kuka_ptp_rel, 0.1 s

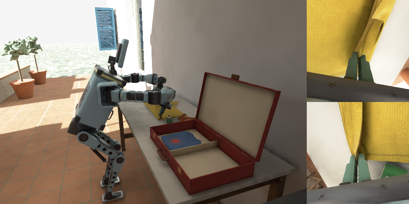R joints 119 36 -97 86 110 -99 -39, 481 -210 842, -46 0 -89, 89 0 -46, 5. L joints 120 19 -91 65 106 -105 -43, 551 137 878, -40 0 -92, -92 0 40, 5. Torso joints 353. Base. Camera -64 -1702 1480, 29 90 -31, 95 -32 -3

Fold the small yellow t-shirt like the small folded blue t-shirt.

R: PTP_REL {A1 -0.44, A2 -0.72, A3 -0.06, A4 -1.51, A5 0.41, A6 -0.61, A7 -0.62}
R: GRIP(6.6)
L: PTP_REL {A1 -0.62, A2 -1.31, A3 -0.17, A4 -2.99, A5 -0.31, A6 -0.38, A7 -1.67}
L: GRIP(6.5)
